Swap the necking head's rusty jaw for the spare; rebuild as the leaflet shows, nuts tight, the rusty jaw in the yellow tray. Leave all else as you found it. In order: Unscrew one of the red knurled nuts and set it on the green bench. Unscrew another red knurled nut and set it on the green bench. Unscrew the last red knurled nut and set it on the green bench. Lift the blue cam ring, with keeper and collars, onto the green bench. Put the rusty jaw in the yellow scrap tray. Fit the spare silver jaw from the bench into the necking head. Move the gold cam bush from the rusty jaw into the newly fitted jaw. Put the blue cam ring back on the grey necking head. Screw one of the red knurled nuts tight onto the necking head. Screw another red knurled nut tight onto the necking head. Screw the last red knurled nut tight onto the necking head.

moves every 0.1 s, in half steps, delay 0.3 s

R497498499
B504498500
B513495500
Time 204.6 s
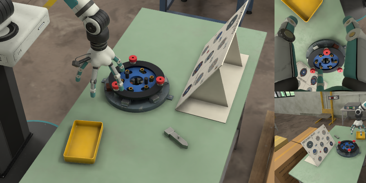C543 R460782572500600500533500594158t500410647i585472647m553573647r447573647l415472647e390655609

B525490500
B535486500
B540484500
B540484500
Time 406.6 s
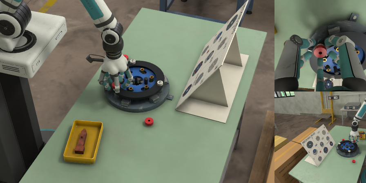C543 R472806590500600500585500552048t500468646i530490646m519526646r481526646l470490646e418657600

R497500499
Rt500499500l499500500
Rt500503500i497501500m498498500r502498500l502501500
Rt500506500i494503500m496495500r504495500l506502500
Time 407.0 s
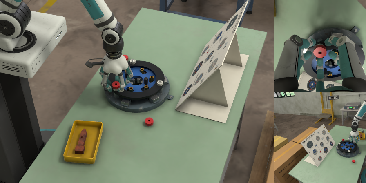C543 R472806590500600500570500571048t500468646i530490646m519526646r481526646l470490646e418657600

R497498499500502500500t500510500i490503500m494492500r506492500l509503500
R497498499500504500500t500511500i489504500m493491500r506491500l510503500
R497498499501504497500t500506500i495502500m496496500r503495500l505502500
R497498499501504497500t500505497i492503496m495493496r505493496l508502496
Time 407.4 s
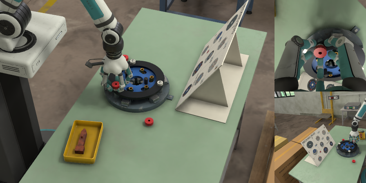C543 R472806590500600500571500571041t500472646i527491647m517523646r484523646l473491646e418658600

R497498499500530500500t500512492i482506488m489484488r511484488l518506489
R497498499500570500500t500519488i473509481m483477481r517477481l527508482
R497496499500594500500r515477482
R497496499500600500500i475513483m481481483r512476484l526505484
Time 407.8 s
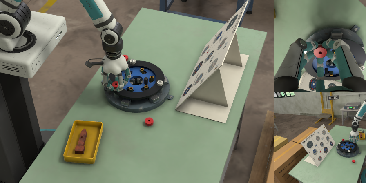C543 R472806590501600500575499566029t500478646i521493647m514518647r487519647l478493646e418657600

R498496501500602500500i476515483r510475484l525503485
R498494501502604499500m478482483r508474484l525501485
R498494501502604499500i477517483m478483483r507474484l525500485
R498496501500604500500i477519482m476484483r505472484l526497485
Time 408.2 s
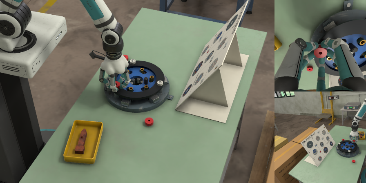C543 R472806590500600500599500513027t500479645i519489646m516515645r492520645l480497645e418658600

R497494499500586500500i481521484m475488484r502470484l528491485
R497494497499560498500i483524484m473491485r500468483l529487484
R497498499500498500500i484526484m471492485l529484484
Ri484528484m470493485r499467483l529482484
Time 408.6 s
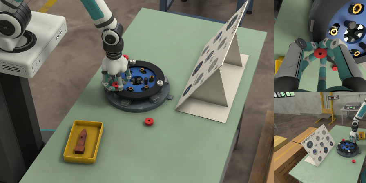C543 R472807590500600500575500434027t500479645i515486644m519510644r495522645l478503644e418658600

Rt501518490i484528484m470493485r500467483l530482483
hold
Rm470493484r500467482l531485482
Rt501516491i483522485m474491486r503470483l530490484
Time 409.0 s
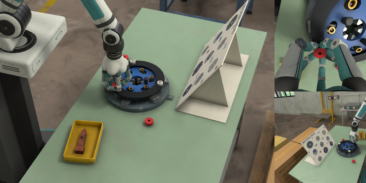C543 R472806590500600500573500431026t500479645i516488645m517511644r493521645l478500645e419658600

R495498498500504500500t500508496i491510494m488496495r503486494l515496494
R495498498500502500500t500499500i500499500m501500500r502501500l500501500
Rr501501500
R496498499502502499500t500499500i500501500m499501500r499500500l499499500
R497500499502500499500i500501500m498502500r498500500l499498500
R497498499500498500500t500498500i502501500m499502500l498498500
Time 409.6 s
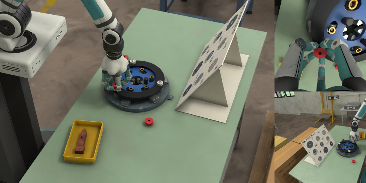C543 R472806590500600500574500432028t500478645i517488645m518511645r492521646l477499645e419658600

R497482499500486500500t500494500i507500500m501507500r495503500l495496500
R499462496500472500500t500493501i510501500m502510500r492503500l495494501
R508450487499448498500t500495501i509502501m499511501r492502500l497494501
R521450474499422498500i505502501m498507501
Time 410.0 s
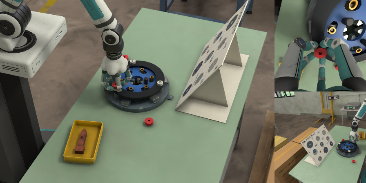C543 R472806590500600500574501433032t500477645i519487646m520513645r491523646l475498645e418658600

R534466459500410500500i502502501r498500501
R543486447500408500500
R548496443500408500500l499499500
R550498443500410500500
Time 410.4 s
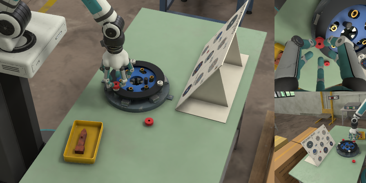C543 R474797588500600500594500467044t500470646i528489646m519524646r483525646l472492646e412655601

R549500441500410500500
R548500441499408498500
R548502443499408498500
R549508441497406499500
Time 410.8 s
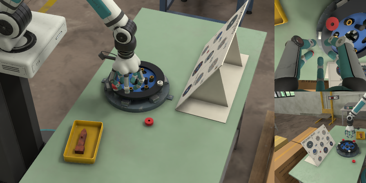C543 R484795577500600501596500527045t500470646i529490647m518524646r482525647l471491646e418658596

R545522446497404499500
R536542456499404498500
R525552468499406498500
R513554483499406498500
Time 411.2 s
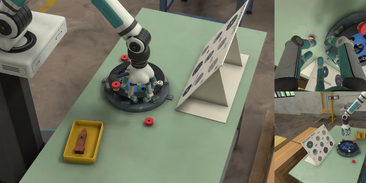C543 R495796564500600501556500583045t500470646i529490647m518524646r482525647l471491646e427665589

R504548494499404498500
R499538498499404498500
R498526501500424500500
R498510501500462500500
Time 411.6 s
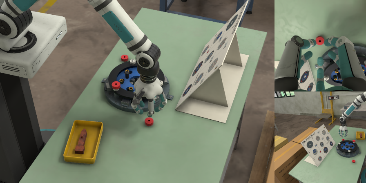C543 R503807555500600500477499597045t500470646i529490647m518524646r482525647l471491646e436673584

R498500501499490498500
hold
hold
hold
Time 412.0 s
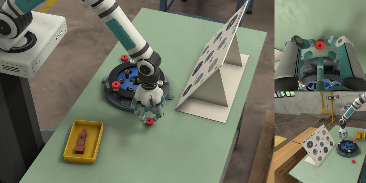C543 R503814555499600500431499572045t500470646i529490647m518524646r482525647l471491646e439677582

R497522503500500500500
R498544505500498500500
R499548504
R498540501500498500500
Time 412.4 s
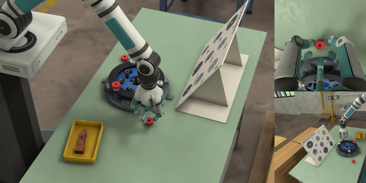C543 R503813555500600500430500571045t500470646i529490647m518524646r482525647l471491646e439676582

R497522499
R497504499
hold
hold
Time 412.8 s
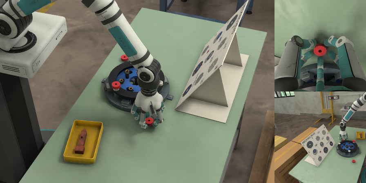C543 R503823556500600500429500570045t500470646i529490647m518524646r482525647l471491646e443682581

Rt500501500i498501500r501498500l501500500
R497498499500502500500t500505500i495502500m497497500r503495500l504501500
R497498499500504500500m495494500l507502500
R498498501500504500500t500505500i495502500m494493500r503495500l509503500
R498498501500504500500t500505500i495502500m498497500r503495500l504501500
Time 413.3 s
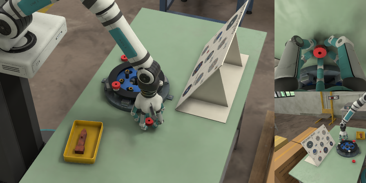C543 R503824556500600500429500570045t500470646i529490647m518524646r483525647l471491646e444682581

R497494499t500505500i495502500m498497500l504501500
R497474499500494500500t500502499i496501498m498497498r503496498l503501498
R498448501500488500500t500504497i492502495m495493496r505493495l508503496
R499424503500484500500t500506496i490503494m494491495r507491494l510503495
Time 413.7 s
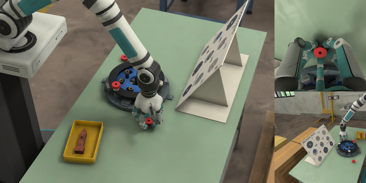C543 R503824556500600500431500572033t500475646i524492647m514519646r486520647l477493647e444682581

R500412506500480500500m495493496r506492495
R508412525500478500500i491503496r505493496
R514422548500480500500
R523448573500480500500l508503496
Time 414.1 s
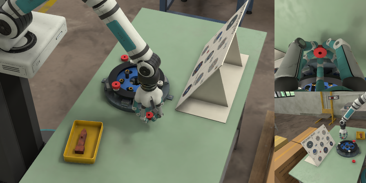C543 R503816556500600500427500568029t500477646i522493646m513518646r487518646l479493646e439677583

R529474590502480499500
R529490596503480501500
R529496596501480502500
R526500588500480500500
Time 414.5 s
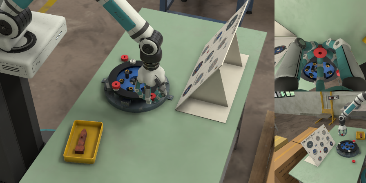C543 R507798567500600499416501554029t500477646i522493646m513518646r487518646l479493646e433669591

R522502577502480499500
R516512552502478499500
R508522529501480497500
R501516510
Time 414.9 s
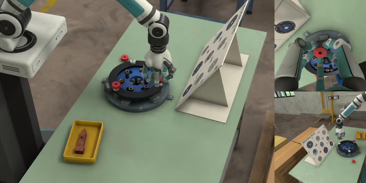C543 R514797588499600499408500540029t500477646i522493646m513518646r487518646l479493646e436669599

R499502503500496500500
R497498499
hold
hold
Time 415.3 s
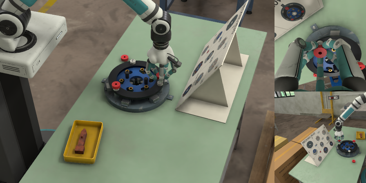C543 R516801596500600500404500528029t500477646i522493646m513518646r487518646l479493646e439672603

hold
R497510499
R497522499
R497522499
R497514499502508499500
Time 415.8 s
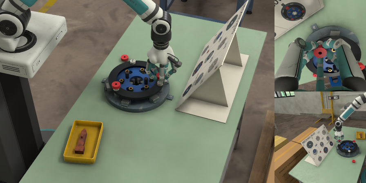C543 R516801596500600500404500527029t500477646i522493646m513518646r487518646l479493646e439672603

R497506499502544499500
R497500499500582500500i491501496
R497500499500600500500
R497502499500604500500
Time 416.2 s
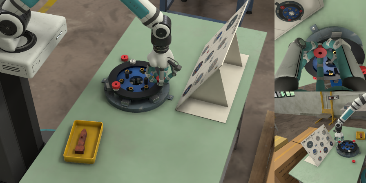C543 R516805596500600500404500529029t500477646i522493646m513518646r487518646l479493646e441674602

R497500499500604500500
R497500499500602500500
R497502499500602500500
R497500499500602500500
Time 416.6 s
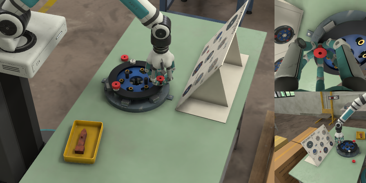C543 R516805596500600500438500578029t500477646i521493646m513518646r487518646l479493646e441674602

R497500497500602500500
R497502497501602502500m494494496r504492496
R497500499501602502500
R497500499500602500500
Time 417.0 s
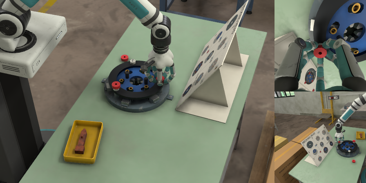C543 R517805596500600500521500598029t500477646i521493646m513518646r487518646l479493646e441674602

R497500499500604500500
R497500499500604500500
R497502499500602500500
R496500499500602500500
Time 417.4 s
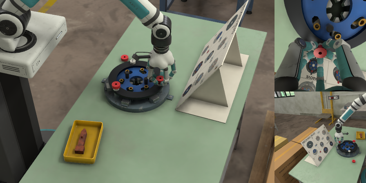C543 R517805596500600500579500562029t500477646i522493646m513518645r487518646l479493646e441674602

R496500499500602500500
R497502499500602500500
R497500499502602499500
R496500499502602499500
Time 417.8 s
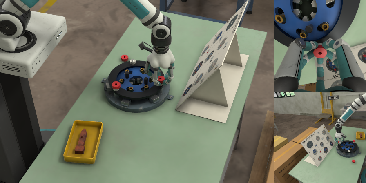C543 R517805596500600500598500478028t500477646i521493646m513518645r487518646l479493646e441674602

R497502499500602500500
R497500499500602500500
R497500499500604500500
R497502499500604500500
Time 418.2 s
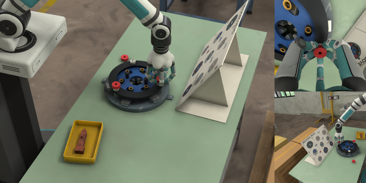C543 R516805596500600500553500415028t500477646i521493646m513518645r487518646l479493646e441674602

R498500501500602500500
R498500501500602500500
R497502499500602500500
R497500499500602500500
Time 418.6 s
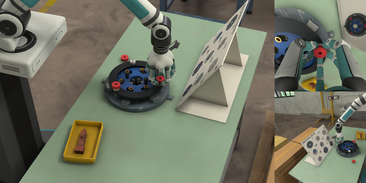C543 R516806596500600500477500403028t500477646i521493646m512518645r487518646l479493646e441674602

R497500499500602500500
R497502499500596500500
R497500499500560500500
hold
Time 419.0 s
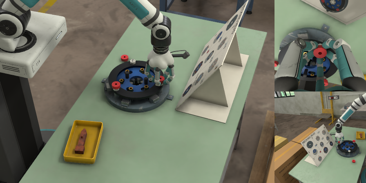C543 R516806596500600500415500447028t500477646i521493646m512518645r487518646l479493646e441674602

hold
hold
R497498499500500500500
hold
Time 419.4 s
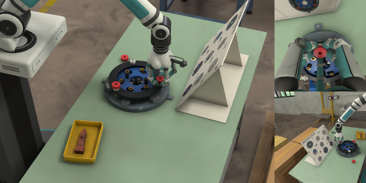C543 R516806596500600500400500491028t500477646i521493646m512518645r487518646l479493646e441674602

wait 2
R497500499500496500500t500504498i495501498m497497498r503495497l506502497
R497500499500494500500t500501500i499500500m500499500r501499500l501500500
R497500499499494498500t500499500i501500500m501500500r500501500l499500500
R497502499499494498500m501500500r500501500
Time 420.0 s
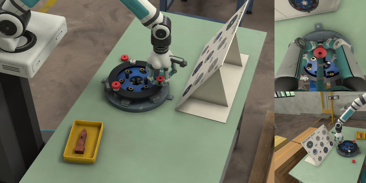C543 R516805596500600500400500491028t500477646i521493646m512518645r487518646l479493646e441674602

R497502499500494500500t500499500i501499500m501501500r500501500l499500500
R499500498500488500500t500499500i501499500r499501500l499500500
R500498500500452500500t500498500i502499500m501502500r499502500l498500500
R498498501500414500500
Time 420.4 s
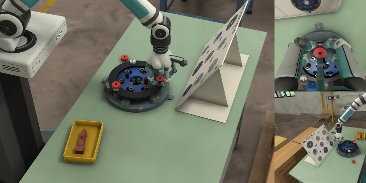C543 R516806596500600500401500487031t500476646i523493646m513519646r486519647l477492646e441674602

R497498499500400500500t500499500
R497498499500398500500r499501500
R497498499500396500500t500499500i501500500m501501500r499501500l499499500
R497498499502396499500r499501500
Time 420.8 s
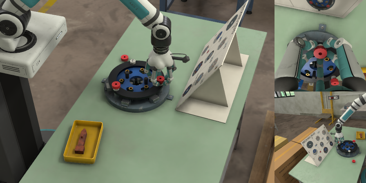C543 R516806596500600500412500452035t500474646i524492646m514521646r485520646l476492646e442674602

R497496499502398499500m502501501r499501500l499499500
R497496499500398500500
R497498499500396500500i501499500
R497498499500396500500l499500500
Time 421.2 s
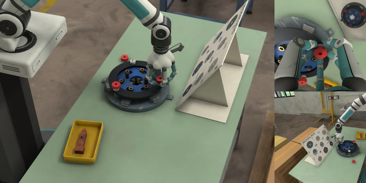C543 R516806596500600500472500404037t500473646i525492646m515521646r484522646l475492646e442674602

R497498499499396498500m500501500
R497498499499396498500
R497498499500398500500
R497496499500398500500
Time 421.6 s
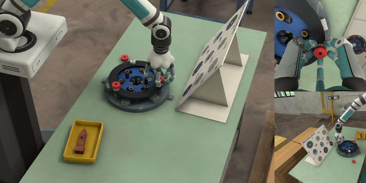C543 R516806596500600500540500408039t500473646i526492646m516522647r484522646l474491646e442674602

R497496499500396500500
R497498499500396500500
R499498498500398500500
R499498498500398500500
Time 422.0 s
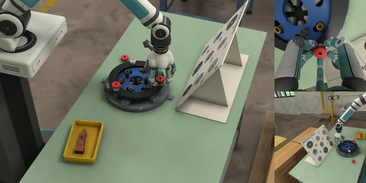C543 R516806596500600500596500474039t500473646i526491646m516523647r484522647l474491646e441674602

R497498499500396500500
R496498501500396500500
R498498501500396500500
R497498499500396500500
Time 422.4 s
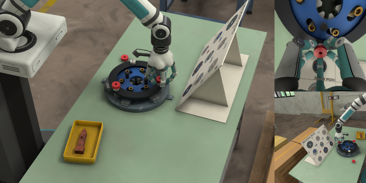C543 R517805596500600500586500550039t500473646i526491646m516523647r484522647l474491646e441674602

R497498499500398500500
R497496499500398500500
R497496499499396498500
R497498499501396497500
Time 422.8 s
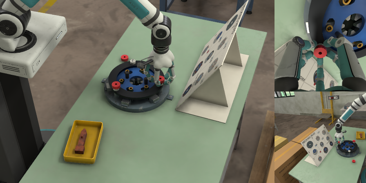C543 R517805596500600500533500594039t500473646i526491646m516523647r484522647l474491646e441674602

R497498499500398500500
R497498499500398500500
R497498499500396500500
R497498499500424500500
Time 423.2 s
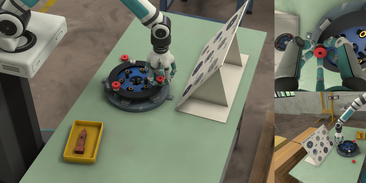C543 R516805596500600500456500590039t500473646i526491646m516523647r484522647l474491646e441674602

R497498499500468500500
hold
hold
Rt500501500i499501500m499498500r501499500l501500500
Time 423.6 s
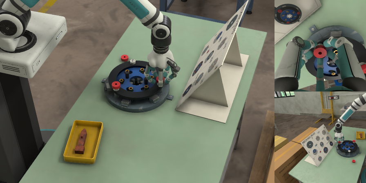C543 R516805596500600500406500535039t500473646i526491646m516523647r484522647l474491646e441674602

R497496499502510499500t500504500i496502500m497495500r503496500l504502500
R497496499502546499500t500508500i492503500m495493500r505493500l508503500
R497498499500582500500t500509500i491503500m497496500r503496500l509503500
R497500499498598501500t500499500i496501500m497496500r500499500l504501500
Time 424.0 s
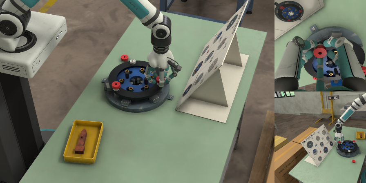C543 R516805596500600500404500529038t500473646i526491646m516522647r484522647l474491646e441674602

R497500499500602500500t500503498i495501497m496494497r504494497l505501497
R497500499500602500500t500509494i487503492m491487491r509486491l513504492
R497500499500602500500t500516491i480506487m486482486r514481486l520506487
R497498499500602500500i480507487m486481486r514480486l521507487
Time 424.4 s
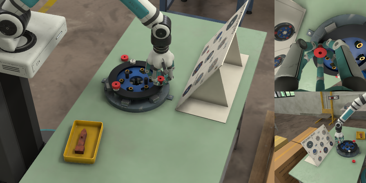C543 R516805596500600500439500579031t500477647i522493648m513519648r486520647l478493648e441674602

R497498499500602500500m487482487r513481487
R497498499500602500500i480506488l520507488
R497498499500604500500r512481488
R497498499500604500500
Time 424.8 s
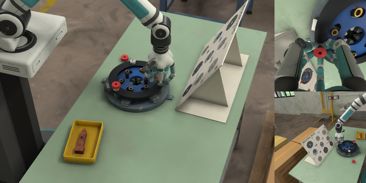C543 R516805596500600500513500599027t500478646i520494646m512517646r488518646l479493646e441674602

R497498499500602500500
R497498499500602500500
R497498499502602499500
R497498499502602499500
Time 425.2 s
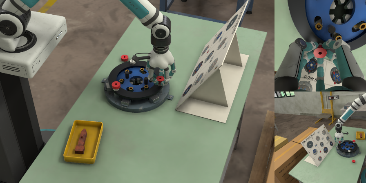C543 R516805596500600500579500561027t500478646i521494646m512517646r488518646l479493646e441674602

R497498499500602500500
R497498499501602502500
R497498499500602500500
R497498499500602500500
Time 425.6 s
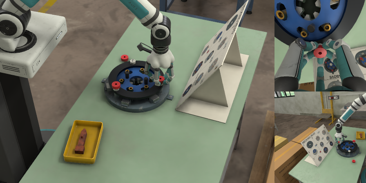C543 R516806596500600500599500487027t500478646i521494646m512517646r488518646l479493646e441674602

R497498499502602499500
R497498499502602499500
R497498499500602500500i480505489r511481488l520508488
R497498499500602500500
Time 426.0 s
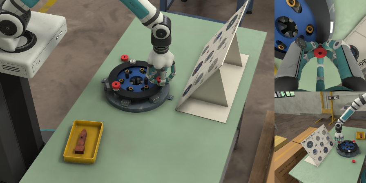C543 R517806596500600500561500421027t500478646i520494646m512517646r488518646l479493646e441674602

R497498499500602500500
R497498499500602500500
R497498499500602500500
R497498499500602500500
